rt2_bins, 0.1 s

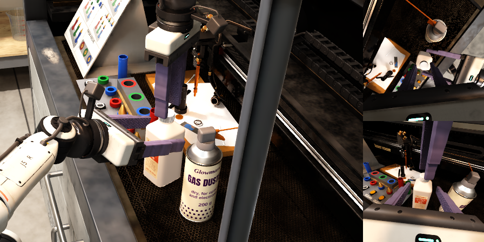R 545 39 119, 65 67 -37, 72 -70 0, 88. L 555 52 179, 0 0 -100, -42 -91 0, 45. Base. Camera 559 -793 726, 2 82 -57, 100 3 8

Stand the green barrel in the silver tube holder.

0 118 118 134 128 128 128 85 127 131 132 128 128 155 172 128 128 128
